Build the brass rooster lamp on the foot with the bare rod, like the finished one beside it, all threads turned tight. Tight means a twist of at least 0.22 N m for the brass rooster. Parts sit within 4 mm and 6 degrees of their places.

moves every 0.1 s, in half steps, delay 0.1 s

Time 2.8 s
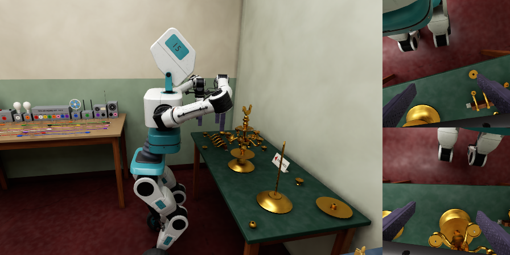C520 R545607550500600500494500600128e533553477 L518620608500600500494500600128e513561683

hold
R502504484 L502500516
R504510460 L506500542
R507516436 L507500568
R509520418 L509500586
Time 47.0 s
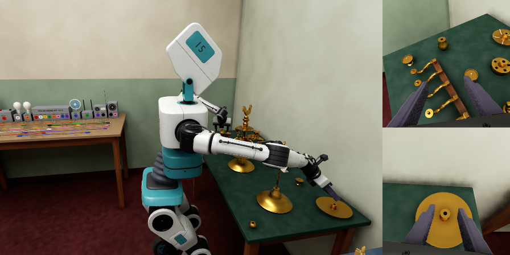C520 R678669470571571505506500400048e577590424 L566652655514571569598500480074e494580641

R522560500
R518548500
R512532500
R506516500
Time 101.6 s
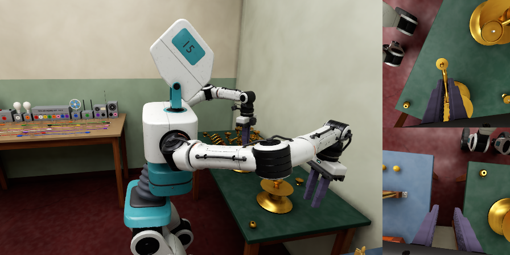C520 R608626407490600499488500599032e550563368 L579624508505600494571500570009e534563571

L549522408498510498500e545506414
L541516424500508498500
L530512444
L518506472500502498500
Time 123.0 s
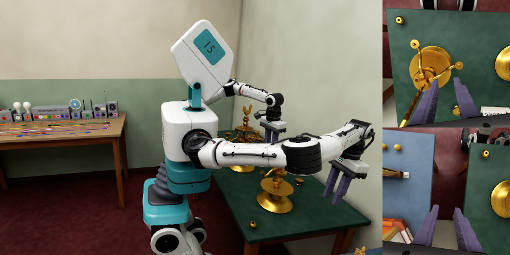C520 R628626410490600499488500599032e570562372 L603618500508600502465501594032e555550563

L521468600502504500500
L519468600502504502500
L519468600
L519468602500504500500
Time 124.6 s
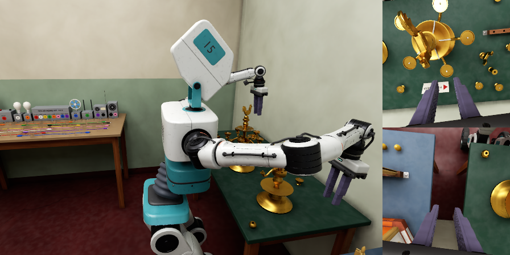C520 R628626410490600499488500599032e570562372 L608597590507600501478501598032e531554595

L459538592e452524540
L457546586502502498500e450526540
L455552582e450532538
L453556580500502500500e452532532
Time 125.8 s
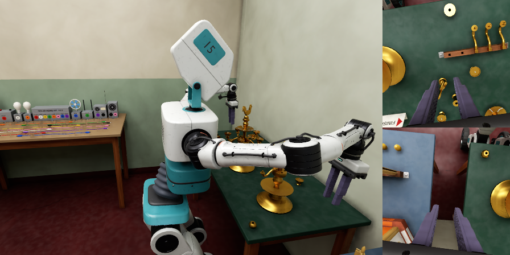C520 R628626410490600499488500599032e570562372 L578634641508600501482500598032e503575612

L451572562
L451572562e480512502
L451574562
L456574558
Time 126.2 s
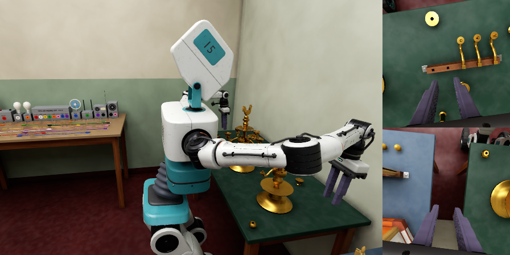C520 R628626411490600499488500599032e570562372 L567650655508600501482500598032e499579613

L464568546
L476554530
L488530516
L496510506
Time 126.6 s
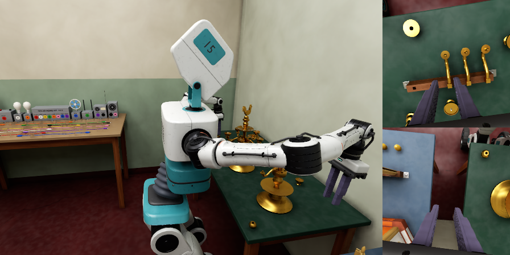C520 R628626410490600499488500599032e570562372 L560664663508600501482500598032e500582613

hold
L500500500
hold
L498516500
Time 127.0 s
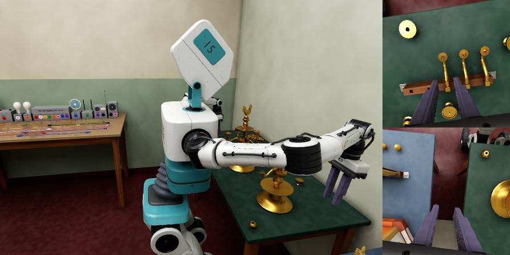C520 R628626410490600499488500599032e570562372 L560664664508600501482500598032e500582613

L498534498500502498500
L500550498
L500556498
L500550500
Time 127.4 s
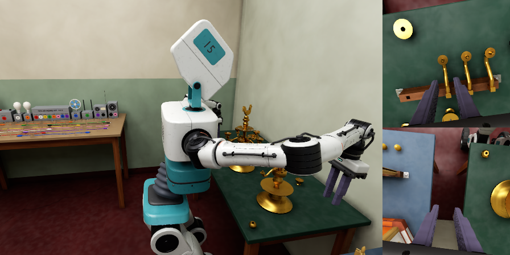C520 R628626410490600499488500599032e570562372 L560674663509600501483500599032e502585613

L500536500
L500520500
hold
hold
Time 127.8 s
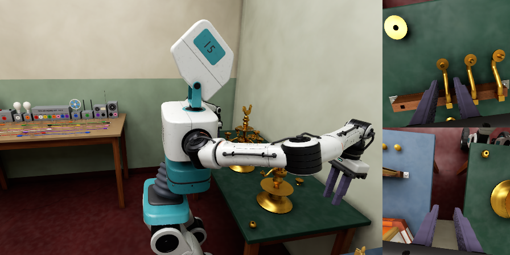C520 R628626410490600499488500599032e570562372 L560679663509600501483500599032e503587612

L500498500500500500468
hold
L500500500
hold
hold
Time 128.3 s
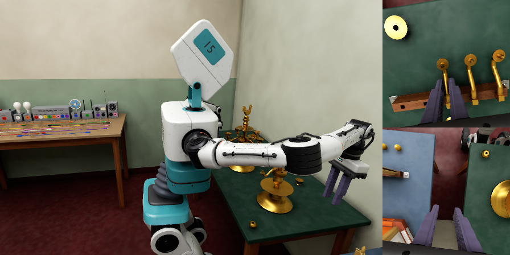C520 R628626410490600499488500599032e570562372 L560679663509600501483500598009e503587612

hold
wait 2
L500486500
L500468500
L502456498
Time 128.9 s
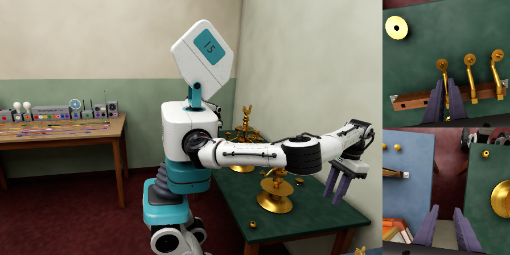C520 R628626411490600499488500599032e570562372 L560676663509600501483500599009e502586613

L504452496500502500500
L514438484500508500500
L524422472500512500500
L534414458500518500500e496472500
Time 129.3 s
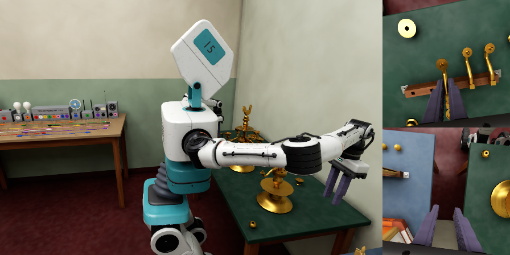C520 R628626411490600499488500599032e570562372 L563662660509600501488500599009e498582613

L540416450500522500500e500470498
L544420444500524500500
L544422442500526502500
L547424438498528502500
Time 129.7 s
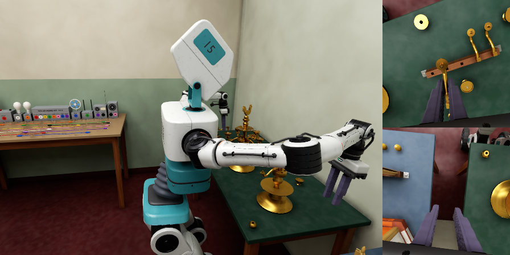C520 R628626410490600499488500599032e570562372 L572644648509600500506499600009e500577613

L549426436498528500500
L551428434500530500500
L549432432500530500500
L549434430498530500500
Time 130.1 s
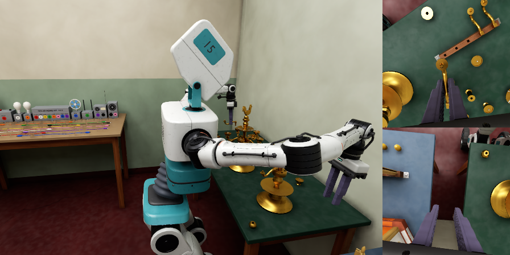C520 R628626410490600499488500599032e570562372 L583629634508600498528499596009e507572611

L549434428498532500500e544466482
L551436426500534500500e546464478
L549440424500534500500e548466476
L549444422500536500500
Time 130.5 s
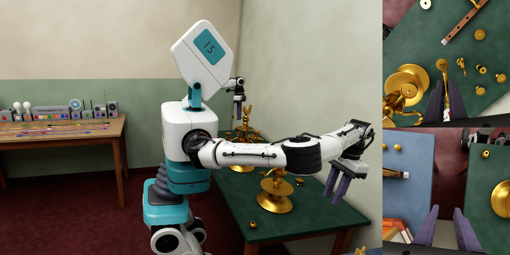C520 R628626410490600499488500599032e570562372 L593615618507600496551500586009e516565607

L547446420500536500500
L545450416500538500500
L543456410498540500500
L541464406498542500500e546474460
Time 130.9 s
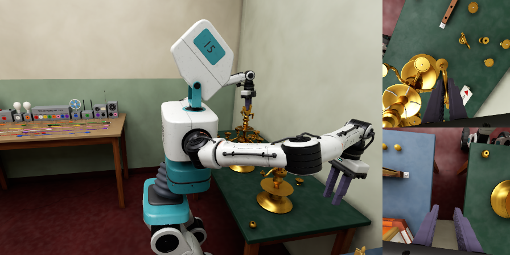C520 R628626410490600499488500599032e570562372 L603604600506600494573500568009e528559599

L537472404500542500500
L531480400500542498500
L527490396500544500500
L523500396500544500500e536492464
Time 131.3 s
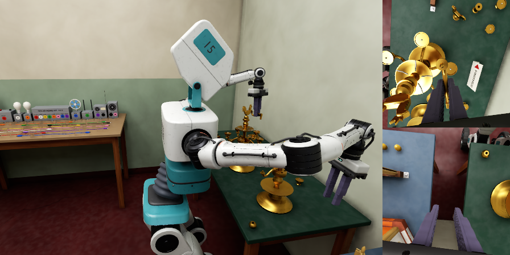C520 R628626410490600499488500599032e570562372 L610600578503600493591500541009e537556591

L519506394498542500500e532492466
L513510394498540500500e530498468
L509516394498540500500e532502466
L507524394500540500500e530504464
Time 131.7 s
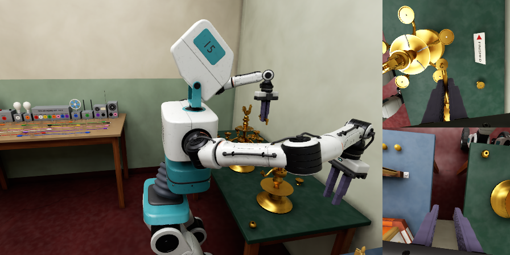C520 R628626411490600499488500599032e570562372 L613602555500600491599500510009e544555583

L505526396500540500500e532506462
L503528396498538500500e532508460
L501530398498538500500e530512460
L499532398500536498500e530510456
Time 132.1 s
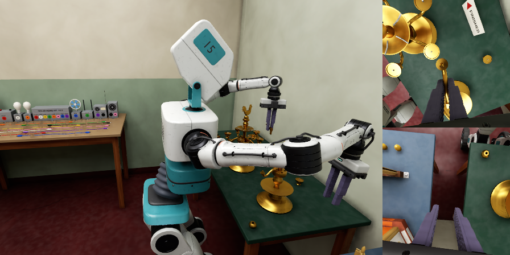C520 R628626410490600499488500599032e570562372 L614608532498600492598501481009e552556574

L497536398500536498500e530514454
L495536402498536500500e532514448
L495536406498532500500e528514448
L497530422500526500500e522512452
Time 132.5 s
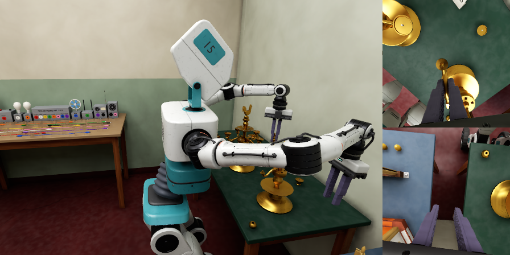C520 R628626410490600499488500599032e570562372 L613616511496600492590500456009e558559563

L496522442500520500500e516510462
L498512470498512500500
hold
L500498500
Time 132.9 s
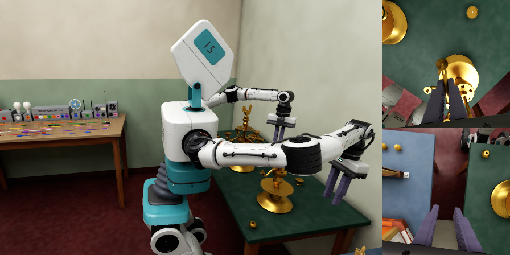C520 R628626410490600499488500599032e570562372 L613620503495600493585500447009e561561558

L500498500
L502500496
L514506480
L526516462502500502500
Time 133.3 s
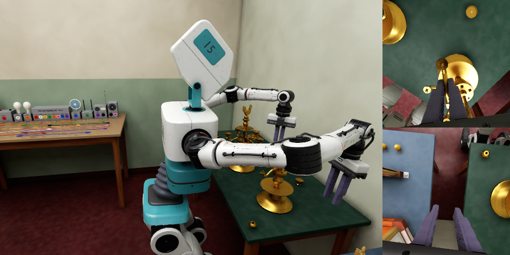C520 R628626411490600499488500599032e570562372 L614620501495600492585500447009e561561556

L526524458502502504500
L522530468
L514532482
L508534490
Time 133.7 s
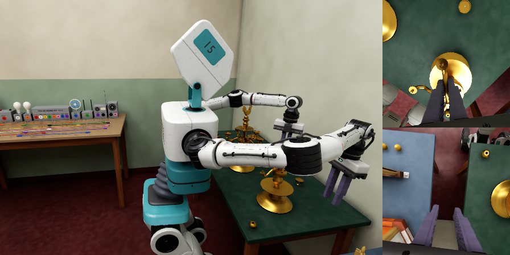C520 R628626410490600499488500599032e570562372 L618626494493600493584502446009e565566545

L504534496
L500532498
L498524500e500506506
L500518502e500500502
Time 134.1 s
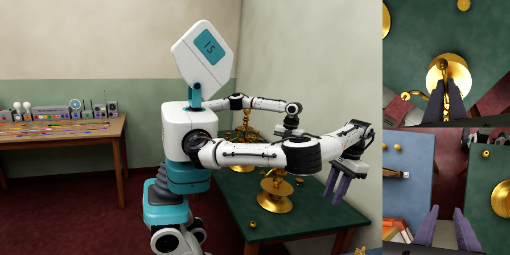C520 R628626410490600499488500599032e570562372 L619633493493600493584502446009e565569546

L500514500
L500514500
L500518500
L500520500
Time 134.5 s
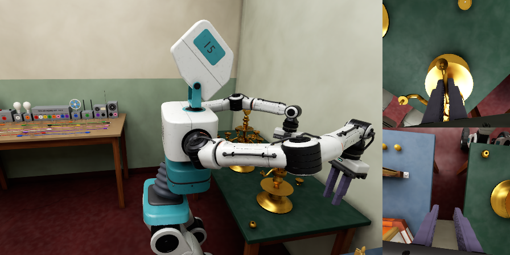C520 R628626410490600499488500599032e570562372 L619636494493600493584502446009e565570546

L500520500
L500516500
L500510500
hold
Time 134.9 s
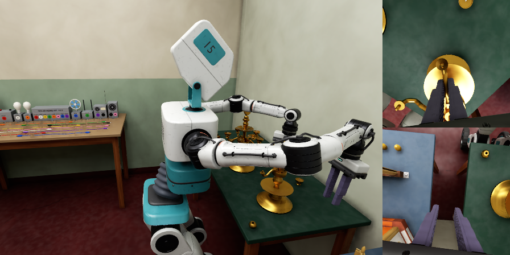C520 R628626410490600499488500599032e570562372 L619639494493600493584502446009e566572546

hold
L500500500
hold
hold
hold
L500500500500500500523
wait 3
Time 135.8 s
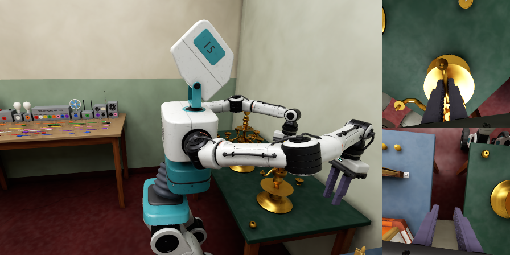C520 R628626410490600499488500599032e570562372 L619639494493600493584502446030e566572546

hold
hold
R496496508 L500494500
R484484528 L500482500
R470472552 L498464502
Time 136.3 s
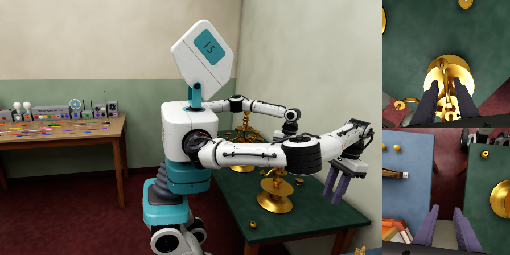C520 R626624413490600499488500599032e570562372 L619638493493600493584502446032e566571546

R459462568 L490446508
R455458578 L480438518
R455456582e506468528 L462442536
R455456582e506464534 L444454554e473466580
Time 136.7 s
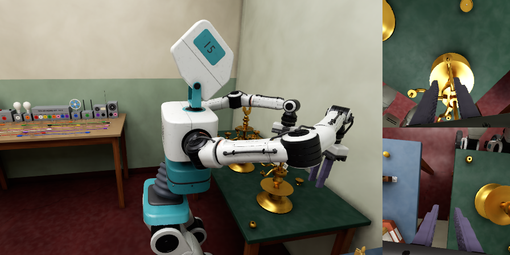C520 R617616429491600499488500599032e571556377 L614626498494600493584502446032e563565553

R453456582 L429466565e463472594
R453456582 L421474571e455480598
R455458580 L421478573e449486594
R457460574 L421478573e443490588
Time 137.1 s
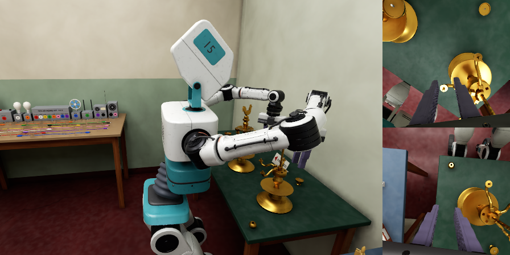C520 R607606447491600498488501599032e573549385 L598619513494600493584501446032e553560574

R463466562 L419476573e439494582
R474476546 L421474573e435496575
R488488522 L423476571e433498567
L429478563
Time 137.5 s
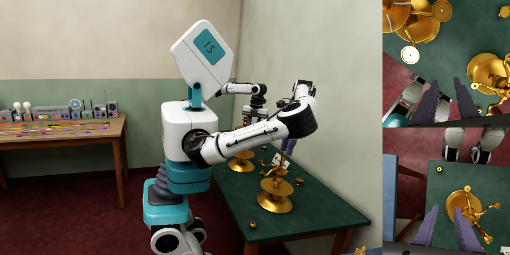C520 R601601457491600498488501599032e573545392 L582614528494600493584501446032e539559591

L446482550
L464488534
L484496516
hold
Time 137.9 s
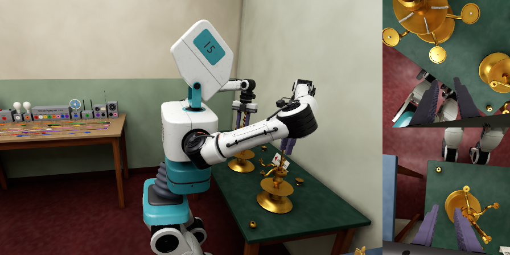C520 R601601457490600499488500599032e573545392 L573611536494600493584501446032e531560598

L500500500
L500500500
B499500502
B496500508
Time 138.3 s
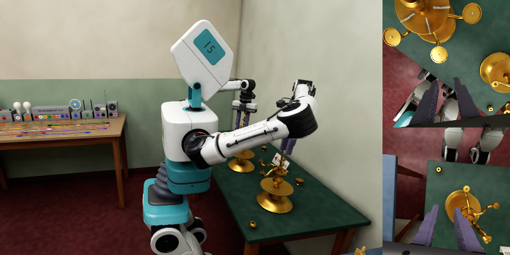C520 R601601457490600499488500599032e573545392 L573611536493600493584502446032e530560598

B491500519
R498498502 B486500531
B480499542
L498500502 B476499551
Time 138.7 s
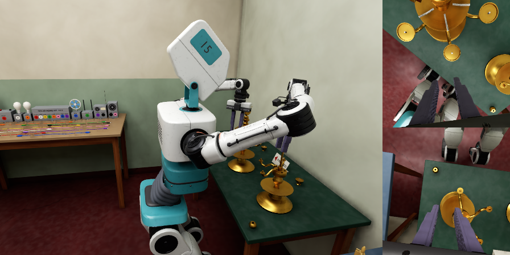C520 R597601466490600498479500598032e575545398 L562611542494600492589502454032e514560600

R498500502 B472498559
R500500502 B469498566
L498500500 B466498572
B465498576
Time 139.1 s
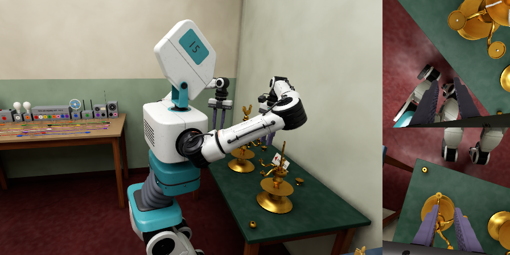C520 R584601484491600496460500592032e575545414 L534611552495600491596502472032e476560599

B464497578
R500500500 B463497578
B464497576
B466498573
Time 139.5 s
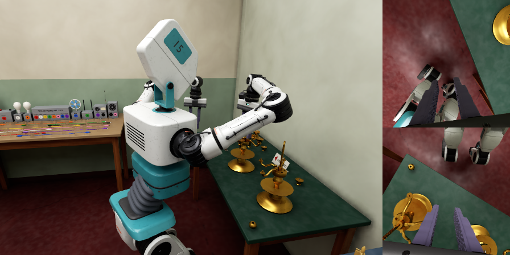C520 R564601501492600494440500580032e572545431 L499611556498600490600502495032e432560588

B468498569
B470498563
B474499555
B479499546
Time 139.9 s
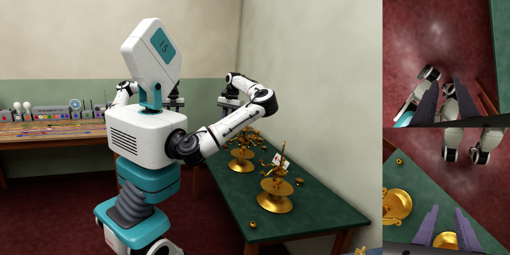C520 R544601512494600493426500567032e566545445 L471611553500600490599502515032e398560572

L502500502 B484499536
B488500526
R502500498 B493500514
R502500498 L502500500 B499500506
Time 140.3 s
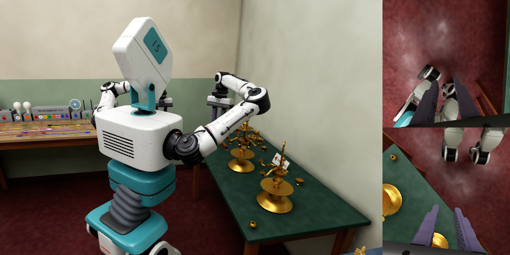C520 R535601515495600492420500560032e563545450 L459611550501600490597502523032e385560563

B507500509
B514500520
B521501532
B527501543
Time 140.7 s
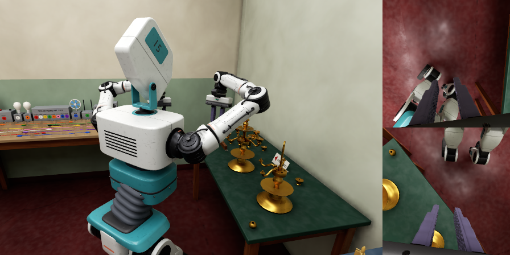C520 R535601524495600492417500556032e566545461 L456611555501600490596502528032e382560564

B534502552
R500502502 B539502560
R498502504 L498502502 B543503567
B546503573
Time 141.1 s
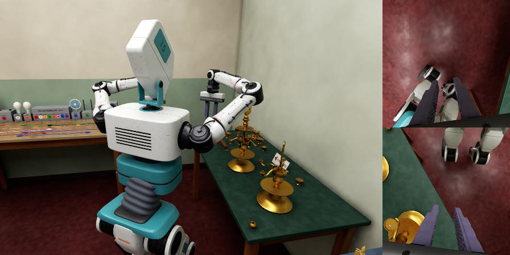C520 R528601554496600491409500540032e569545497 L445611570503600491589502545032e370560565

B549503576
B550503578
L500500500 B550504578
B549504576
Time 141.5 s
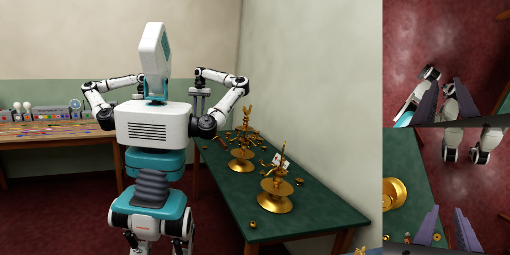C520 R510601590498600490402500518032e563545544 L426611586505600492576502564032e354560564

B547503572
B543503567
B539502561
B534502553
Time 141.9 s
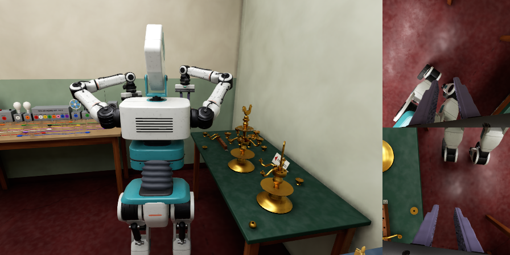C520 R488601617501600490400500497032e550545583 L406611596507600493562502579032e341560560

B528501543
B521501533
R502498498 B514500522
L502498500 B507500511
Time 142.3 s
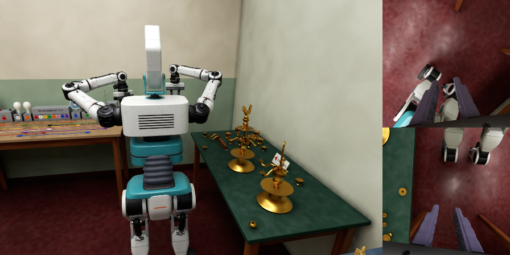C520 R474601630502600490401500487032e540545602 L395611600507599493553502585032e334560557

R504498498
hold
hold
L500502500
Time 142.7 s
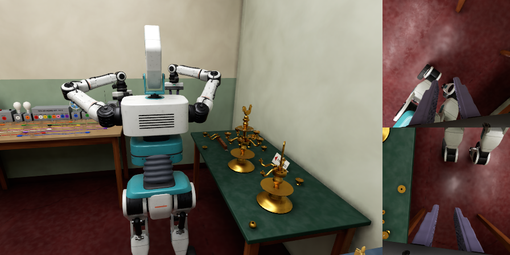C520 R474601630501600491401500486032e540545603 L395611600507600493552502585032e334560557

hold
hold
R522514510502508500500 L472510502500484500500
R544532524502518500500 L442522506500464500500
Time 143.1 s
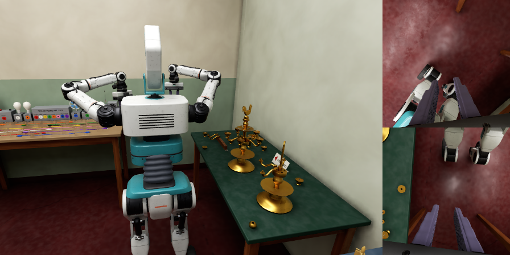C520 R476602631501600491401500488032e541546603 L393612600507600494549502587032e333561556

R562546535502524500500 L420530507500450500500
R572552539504528500500 L408534509500444500500
R576554541504532500500e556528482 L402536511502440500500
R576554543504532500500e548526482 L402536511502440502500
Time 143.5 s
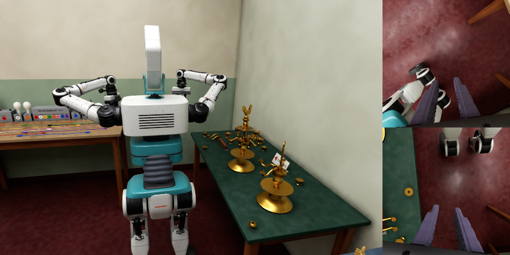C520 R491613639499600493400500509032e552552600 L374619602510599498509501600032e325567543

R576554543506532498500e544528484 L400536509500440502500
R578554543506532498500e540528484 L400536509500440502500
R578554543504534498500 L400538509500440502500
R576554545504536498500 L400538509500440502500
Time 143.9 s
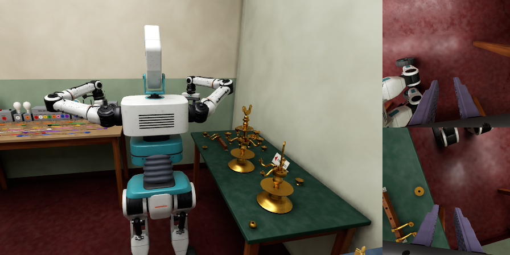C520 R507624648499600497406500534032e561559597 L352627604510600502464501593032e321573533

R576556545506536498500 L400536511500440502500e492512468
R578556545506538496500 L400536509500440502500e494510474
R578554545504540496500 L400536509500440502500e496512482
R576554545504542496500 L400538509500440502500e498510490
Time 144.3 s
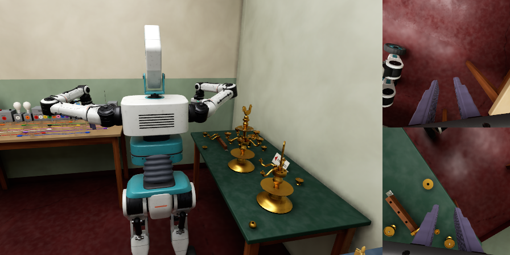C520 R524636658500600500419500559032e566564595 L330635606507600506427502568032e320576528

R576556545504544496500 L400536511500440502500e500506500
R578554545506546496500 L398534511502440502500
R578554545506550494500 L398536509500440502500
R578554543504552494500e488518516 L400536507500440502500
